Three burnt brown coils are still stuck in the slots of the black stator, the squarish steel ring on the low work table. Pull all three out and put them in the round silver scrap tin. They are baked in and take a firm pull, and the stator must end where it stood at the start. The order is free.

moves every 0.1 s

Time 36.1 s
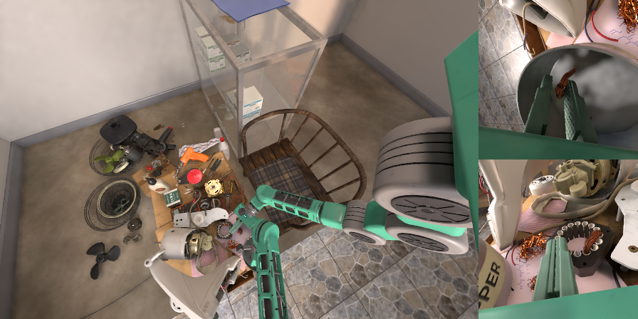C566 R483708248432530433430500571000e590627258 L512711220489588453519548585018e520622161

hold
hold
L502488503503499500500
L503476507507498501500
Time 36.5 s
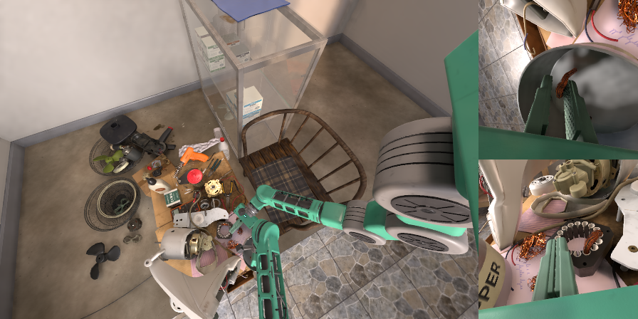C566 R483708248432530433430500571000e590627258 L513709220489588454519547586018e520622160

L501466509512497502500
L498465509515496502500
L488469516517495502500
L479479524517495502500
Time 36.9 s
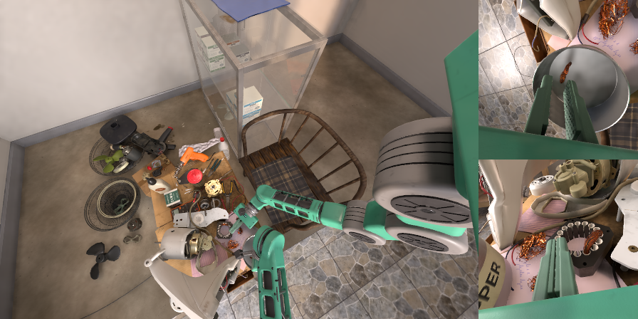C566 R483708248432530433430500571000e590627258 L510695225489596473513529595018e520618150

L472490531517495503500
L469496533518495503500
L468500533518495503500
L468501533518495503500
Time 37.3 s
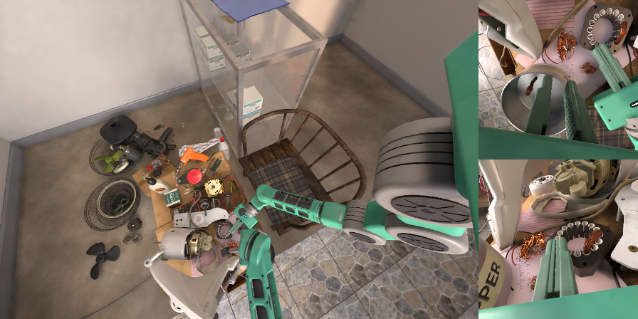C566 R483708248432530433430500571000e590627258 L498693238486599496505505600018e522620148

L468502534519495503500
L468504534519495503500
L469508533519495503500
L473515529518495503500
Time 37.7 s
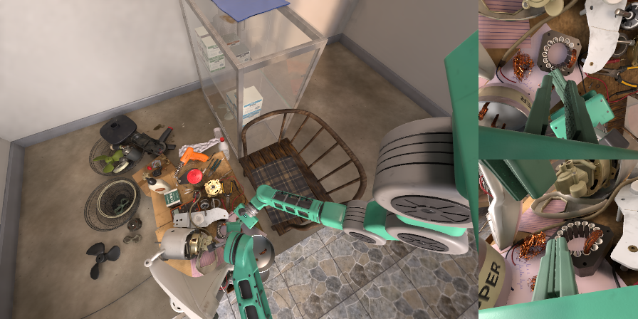C566 R483708248432530433430500571000e590627258 L484694252482596521497479598018e524623150

L482525522518495503500
L490532514517496503500
L496532509514497503500
L498528507510498502500
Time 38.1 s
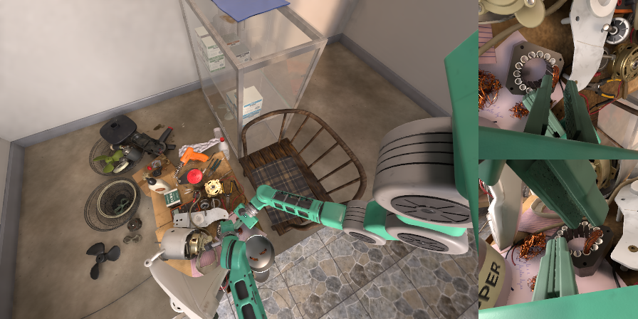C566 R483708248432530433430500571000e590627258 L477705259477589540493457590018e525626148

L499521507
L499517506502499500500
L500509504
hold
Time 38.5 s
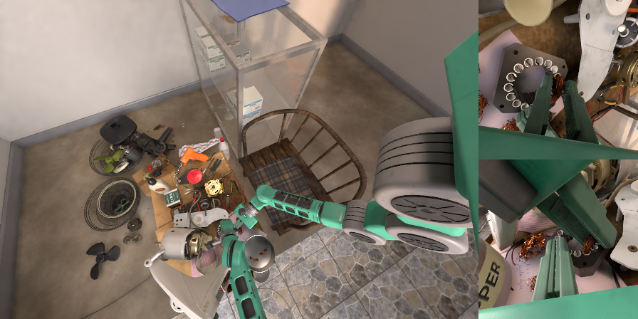C566 R483708248432530433430500571000e590627258 L476712262475586544492453588018e524627150

L502501499
L502501500500500500482
hold
hold
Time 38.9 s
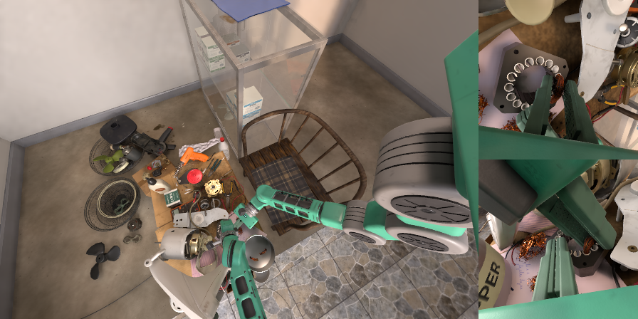C566 R483708248432530433430500571000e590627258 L476712262475586544492453588018e524627150

hold
hold
L501500500
hold
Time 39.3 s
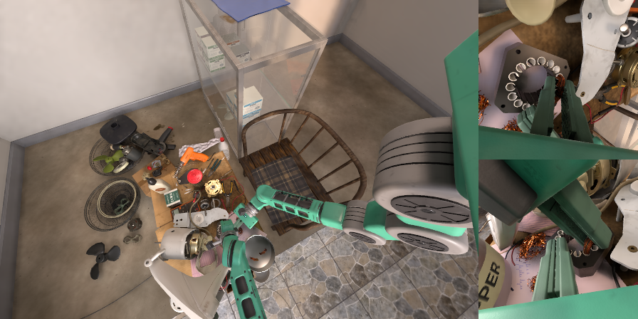C566 R483708248432530433430500571000e590627258 L477712262475587543492453588011e524627150

hold
hold
hold
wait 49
L501499500
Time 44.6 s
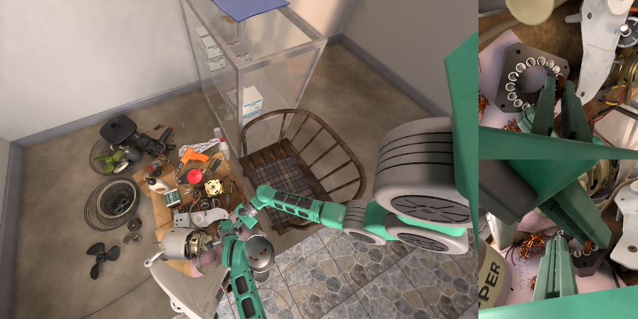C566 R483708248432530433430500571000e590627258 L476712262476587543492454588010e524627150

L500498500
L500497501
L500496502
L500495502
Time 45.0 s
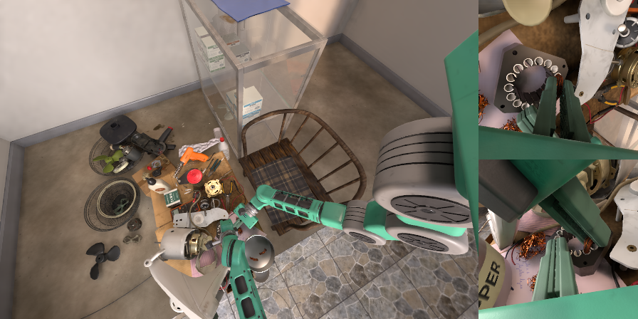C566 R483708248432530433430499571000e590627258 L476712262476587543492454588007e524627151

L500495502
L500494502
L500493502
L500492502
